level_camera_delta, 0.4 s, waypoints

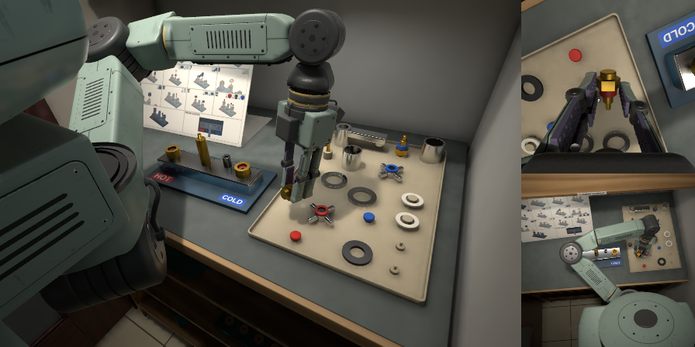R 33 331 408, -16 98 -11, -58 0 81, 28. Base. Camera 403, -5 59 81, 100 9 0

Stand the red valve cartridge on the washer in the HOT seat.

R500500499500500500491 B436500500
